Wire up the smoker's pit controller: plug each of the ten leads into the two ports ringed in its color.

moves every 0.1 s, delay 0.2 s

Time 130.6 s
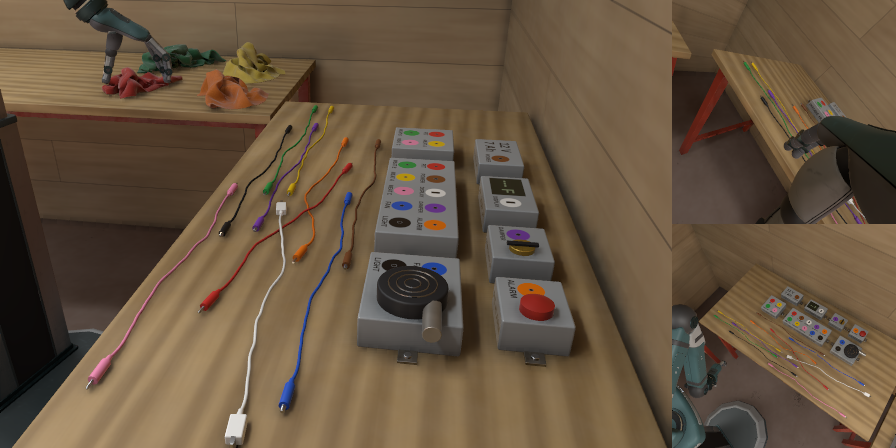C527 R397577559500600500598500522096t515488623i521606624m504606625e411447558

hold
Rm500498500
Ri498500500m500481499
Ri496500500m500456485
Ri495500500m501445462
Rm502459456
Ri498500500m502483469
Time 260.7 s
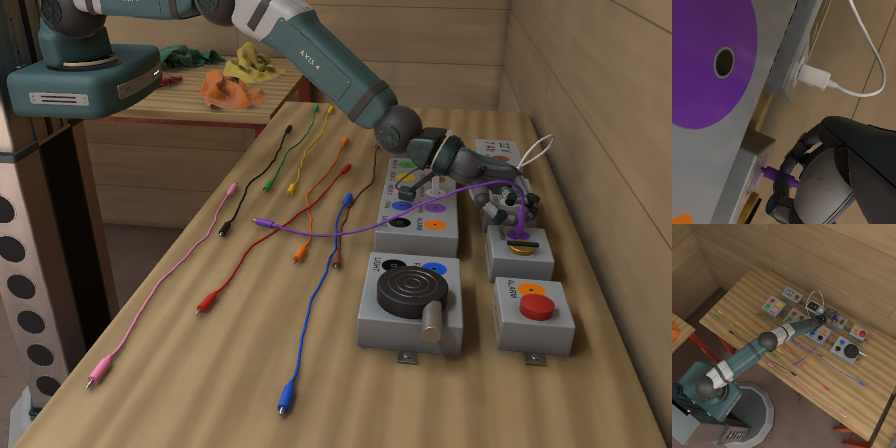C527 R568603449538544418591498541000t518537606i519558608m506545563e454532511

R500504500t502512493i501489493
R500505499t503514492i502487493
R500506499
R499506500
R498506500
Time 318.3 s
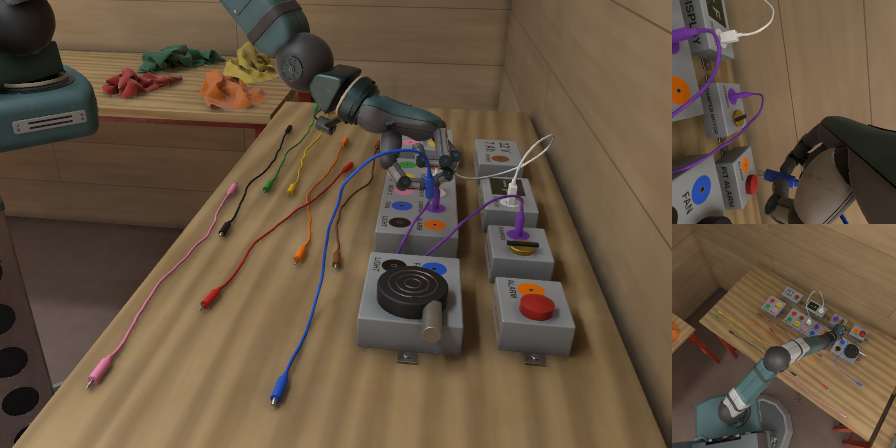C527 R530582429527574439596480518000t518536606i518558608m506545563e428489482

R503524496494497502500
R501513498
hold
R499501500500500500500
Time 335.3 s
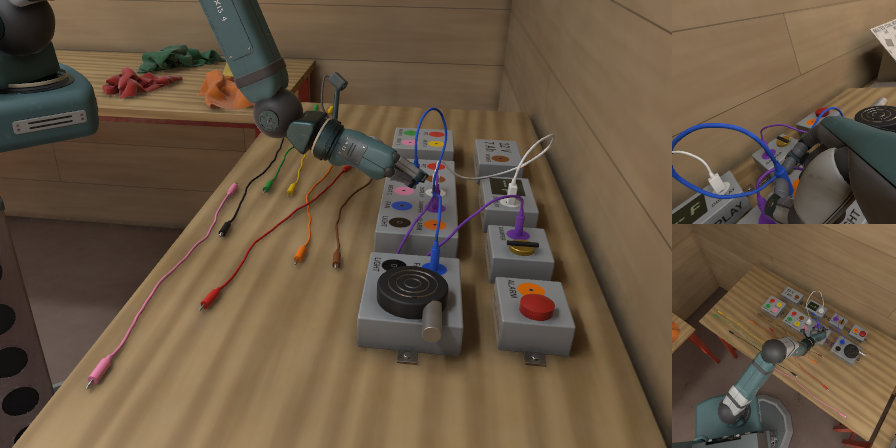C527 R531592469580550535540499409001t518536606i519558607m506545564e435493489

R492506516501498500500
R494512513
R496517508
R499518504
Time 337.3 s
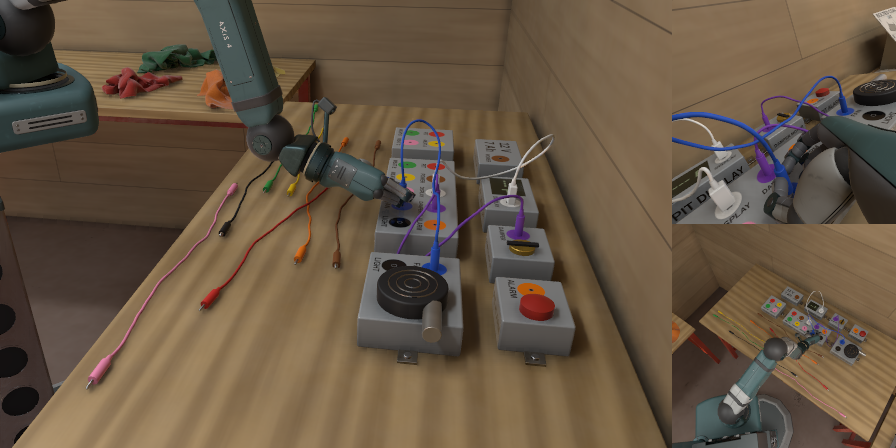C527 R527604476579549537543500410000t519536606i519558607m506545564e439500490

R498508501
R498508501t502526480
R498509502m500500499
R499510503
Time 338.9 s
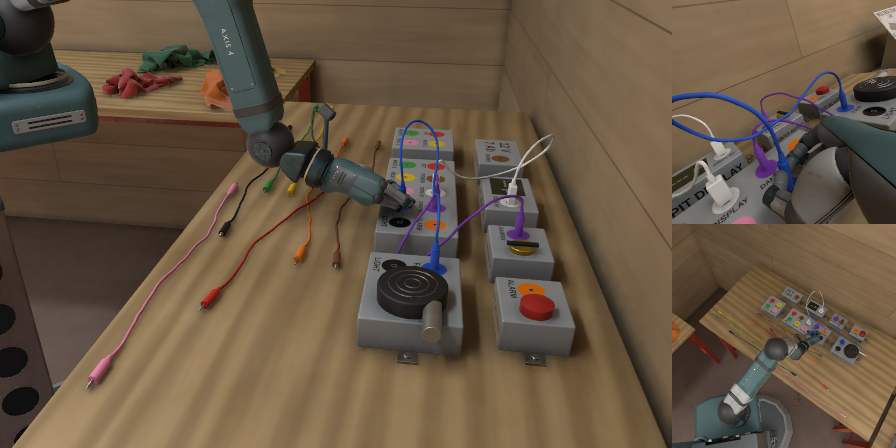C527 R528606476579548537543499410000t523541603i518559608m506545563e441502490

hold
R496511501
hold
R496511502
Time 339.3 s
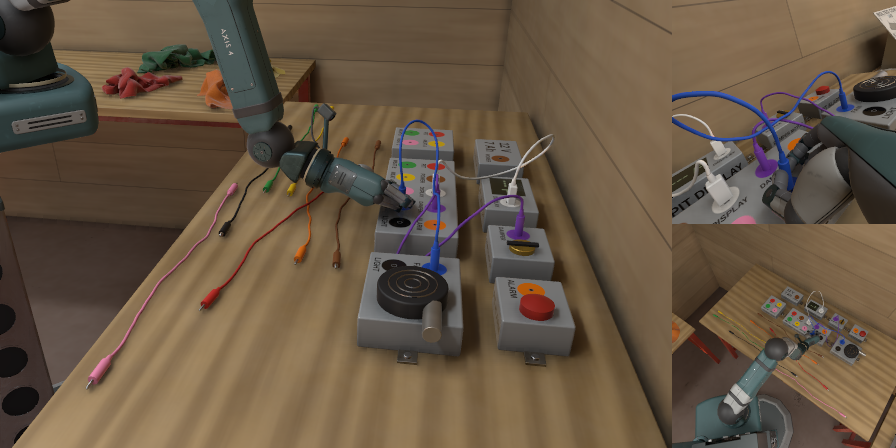C527 R527606476579549537543499410000t523541603i518559608m506545563e441502490

R495511503
R495512504
R496513504t499521485i506474480
R496513505501500502500
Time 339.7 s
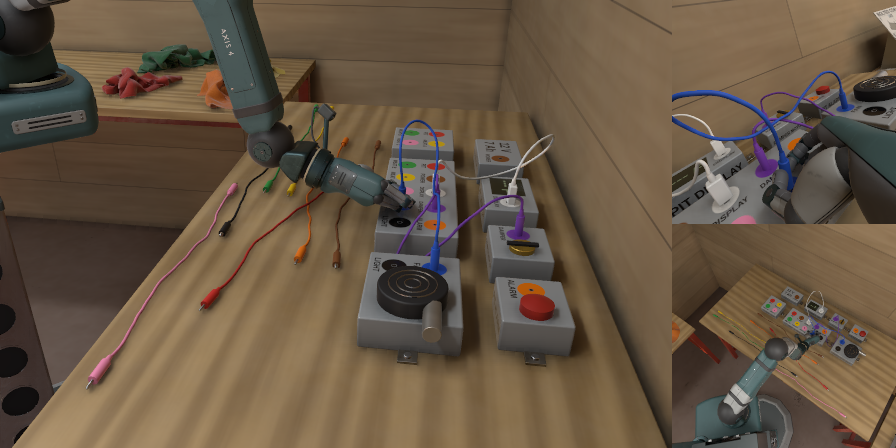C527 R527606476579549537544499410000t523541603i518560608m506545563e441502490

R495513504
R494513503
R495509500t499519488i505477483
R495509500t500520485
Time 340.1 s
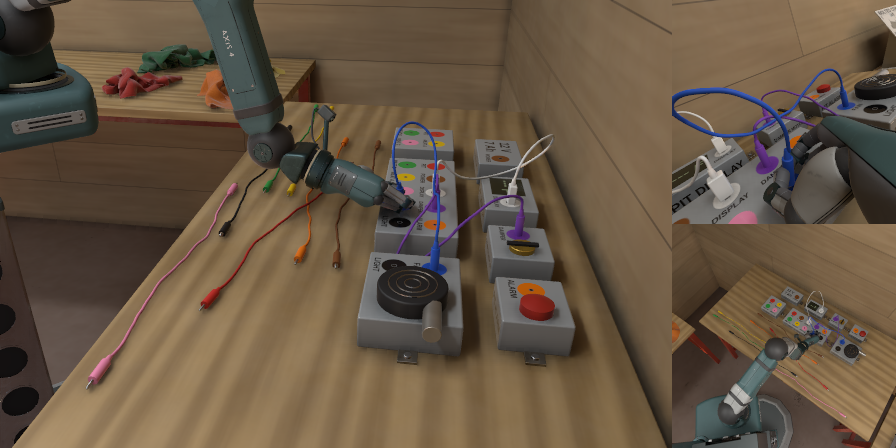C527 R527608477578549538544499410000t523545601i519555606m506545562e441503491

R495510501i505478484
Rt500520484i505477483
R495510501
Rt500521483
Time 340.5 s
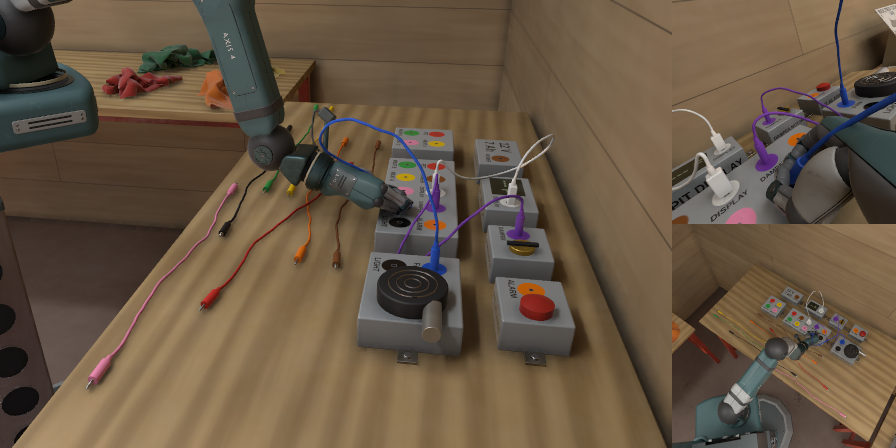C527 R527608477579549538544499410000t523546603i520553606m506545562e441503490

hold
Ri506476482
hold
hold
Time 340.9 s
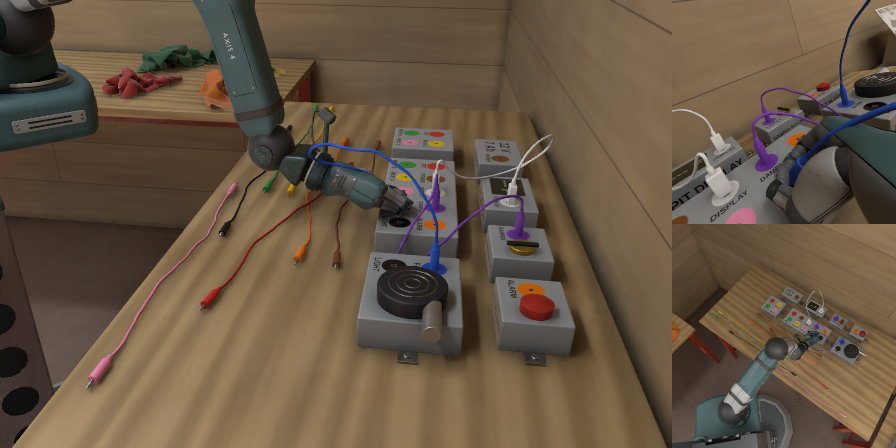C527 R527608477579549538544499410000t523547603i519553606m506545562e441503490

Ri506476481
hold
hold
hold
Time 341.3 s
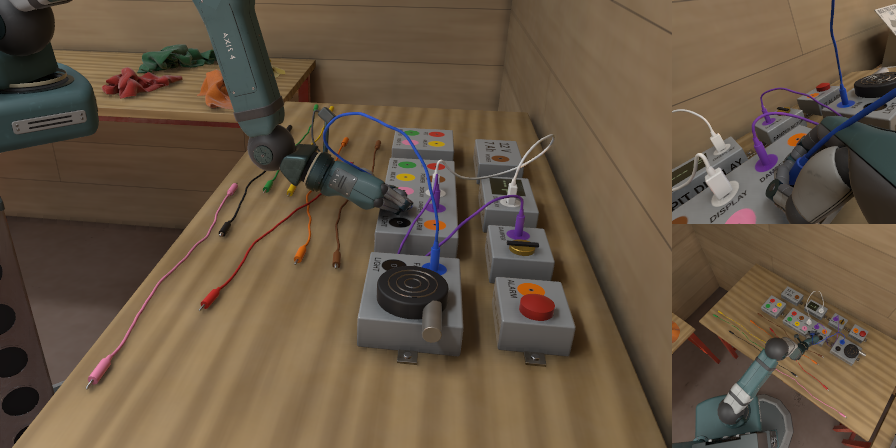C527 R528608477579549538544499410000t523547603i519553606m506545562e441503490

hold
hold
hold
hold
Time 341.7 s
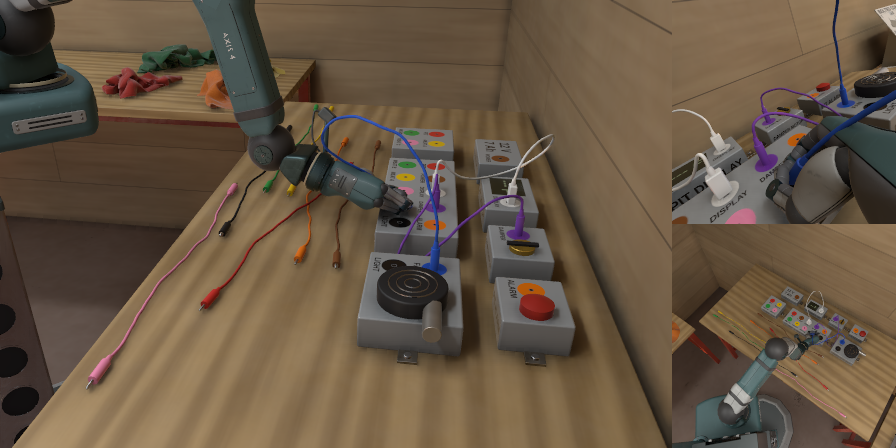C527 R528608477579549538544499410000t524547603i519553606m506545562e441503490

hold
hold
hold
hold
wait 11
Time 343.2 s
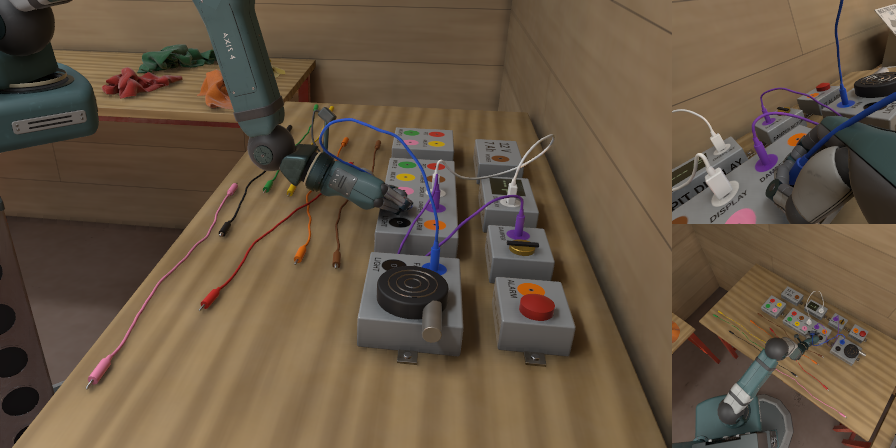C527 R528608477579549538544499410000t524547603i519553606m506545562e441503490

hold
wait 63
R497506501t499520483i505477482
R498502500t498517487i504480486
R499500500t498513490i504483489m500501500
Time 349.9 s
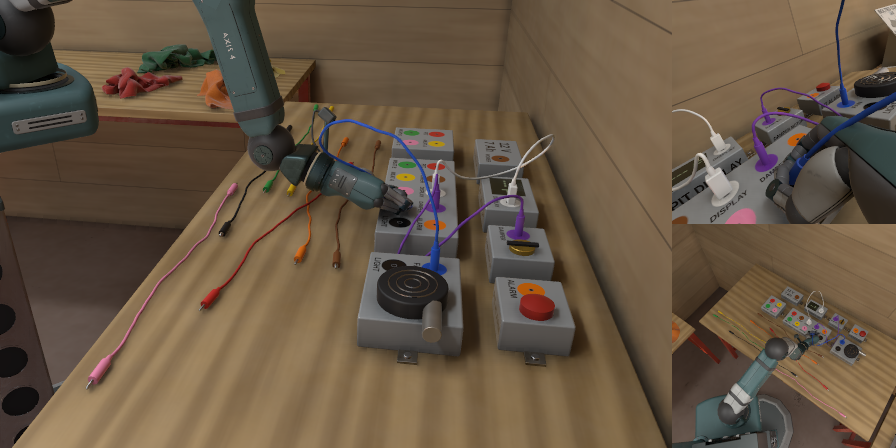C527 R528608477579549538544499410000t524547603i519553606m506545562e441503490

R498499500t498511492i503485491
R498499501t497505495i502491494m500500502
Rt495493501i500504499m500500505
R499500499t494484502i498513501m500498510
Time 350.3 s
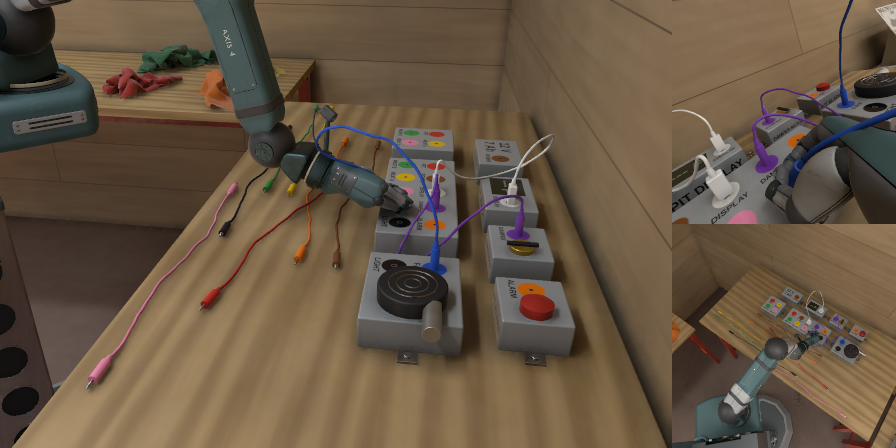C527 R528607477578550538544500410000t524546604i519552607m506546562e441502491

Rt495484502m500499507
Rt496487502i499509501m500499506
Rt499494501m500500504
Rt500499500m500500503
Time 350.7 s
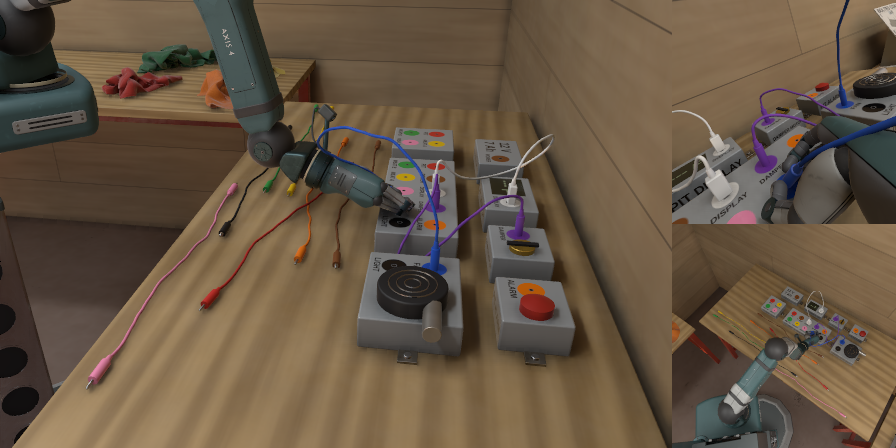C527 R527607477578550538544500410008t518530606i518564608m506544570e441502490

R500500501m500500502
hold
hold
hold
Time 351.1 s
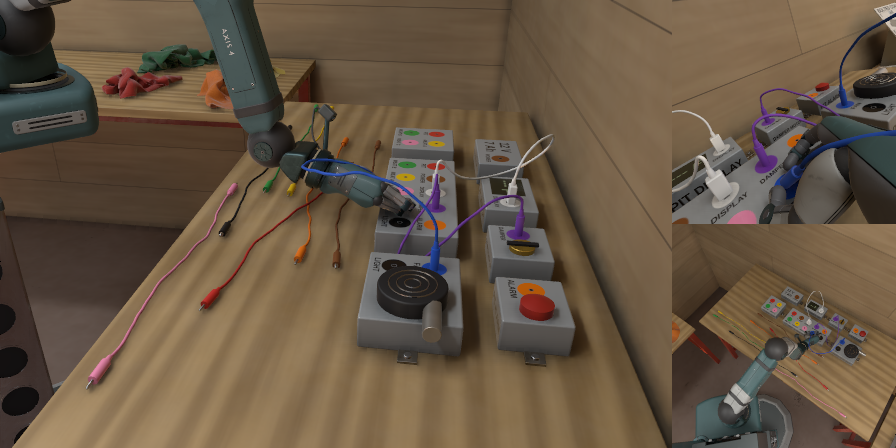C527 R527607477578550538544500410012t518528607i518566608m506544574e441502491

hold
hold
hold
hold
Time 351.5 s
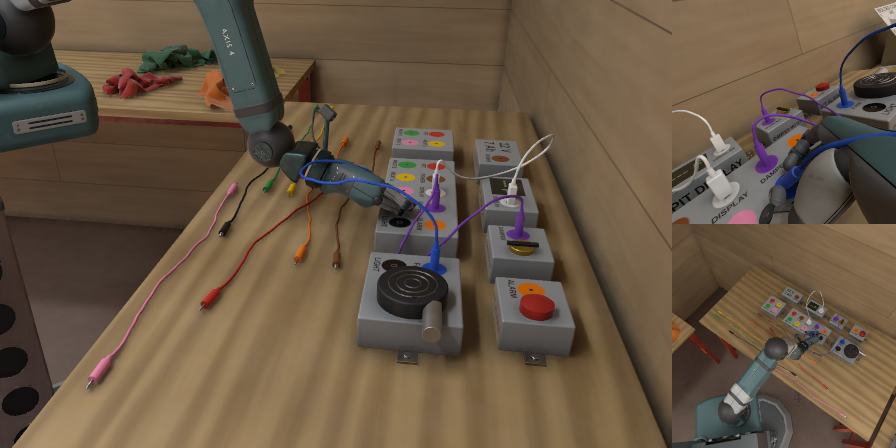C527 R527607477578550538544500410012t518528607i518566608m506543574e441502491

R498500500
R496499499
R494498498
R494498499
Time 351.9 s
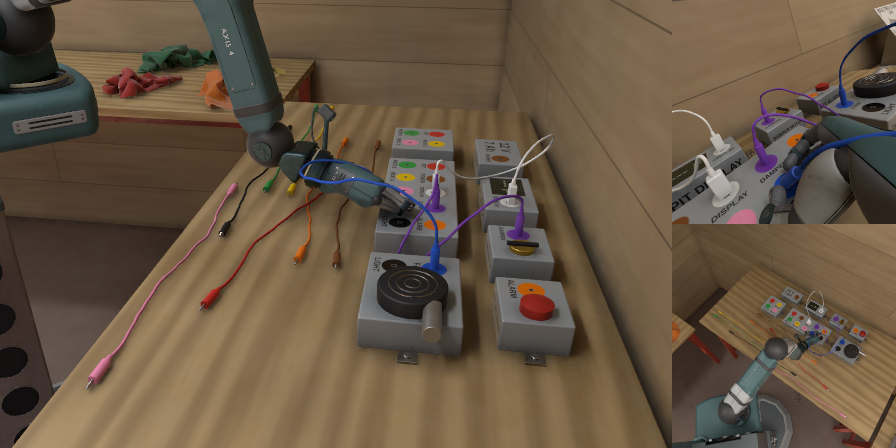C527 R527607477578550538544500410012t518528607i518566608m506543574e441502491

R495499499500500500500
R496499499
hold
hold
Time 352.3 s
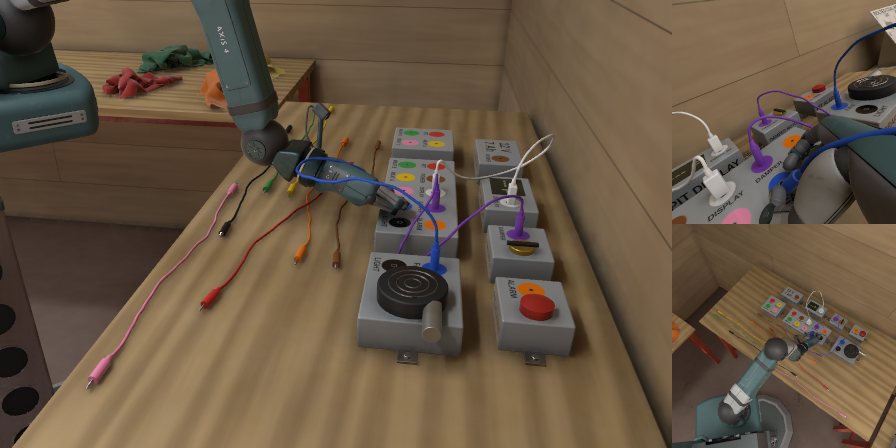C527 R525606476578550537543500410012t518528607i518566608m506543574e440501490

R500500500500500500500
hold
hold
hold
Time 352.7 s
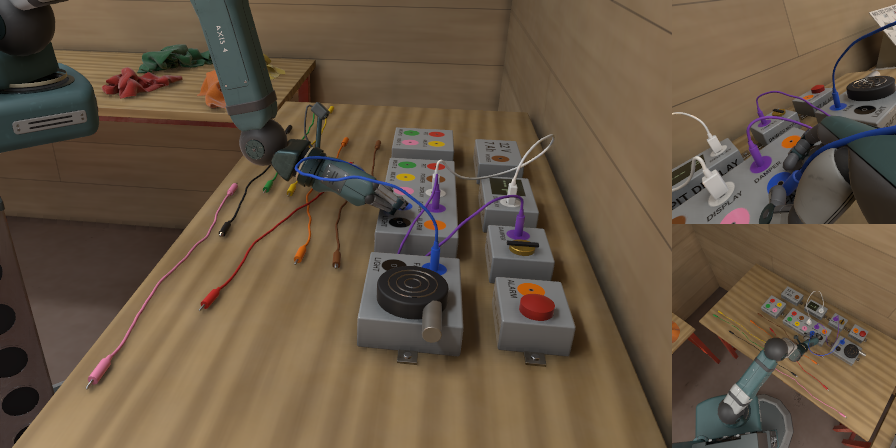C527 R524606476578550537543500410012t518528607i518566608m506543574e440500490

hold
hold
hold
R500501500499500502500
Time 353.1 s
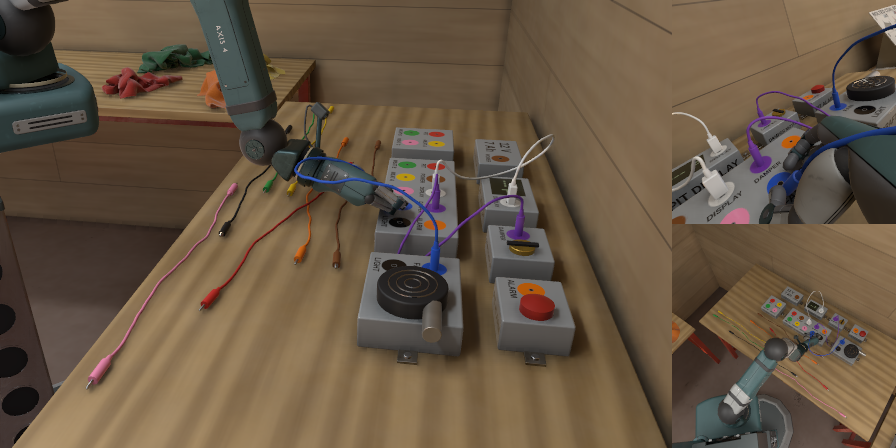C527 R524606476578550537543500410012t518528607i518566608m506543574e440500490

R500502500498499504500
R499502500498499505500
R499502500498498505500
R499502499497498504500
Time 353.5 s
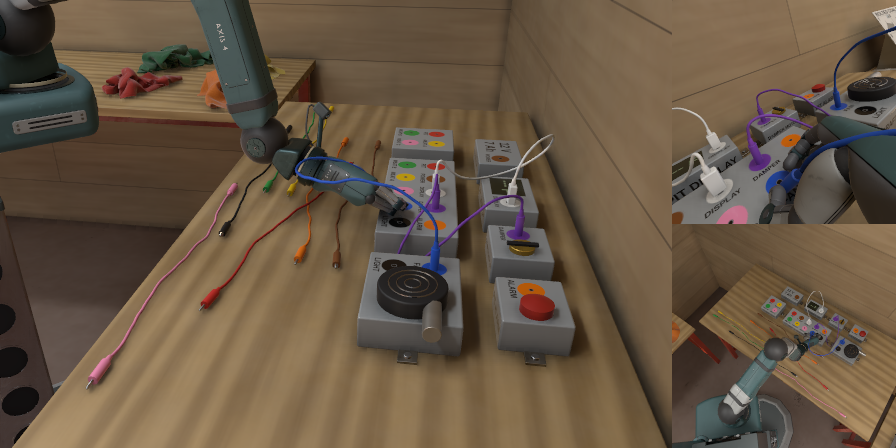C527 R524607476576553537544500410012t518528607i518566608m506543574e439500490

R500501499498499504500
hold
hold
R499501501
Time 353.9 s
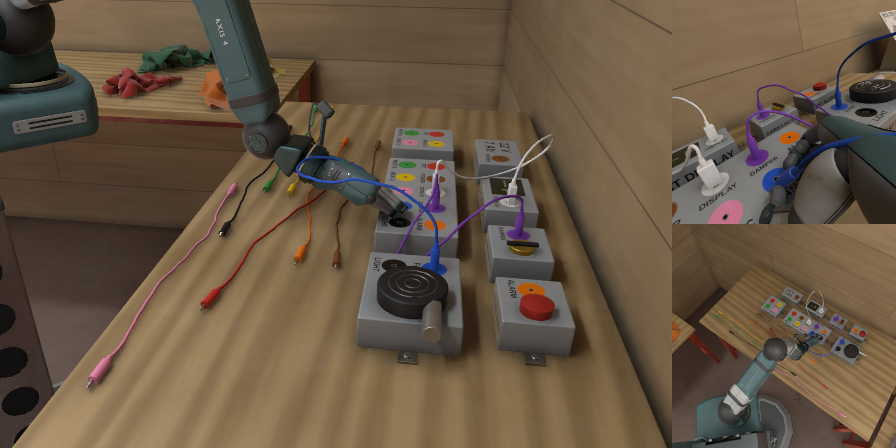C527 R524608476572558537546500411012t518528607i518566608m506543574e439498490

hold
Rt500505500i500495500
R500500500
Ri500495500
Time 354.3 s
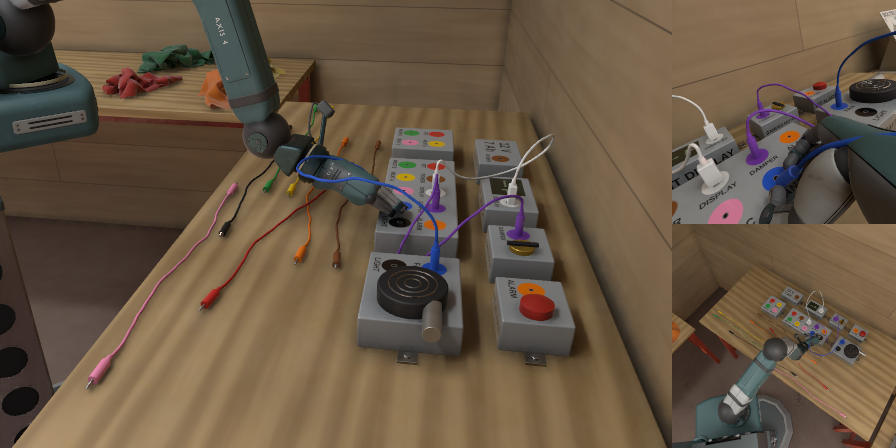C527 R523608476572559537546500411012t518528607i518566608m506543574e439498490

Ri501495500
Rt500501500i501495500
Rt500502500i501495500
Rt500501500i500499500
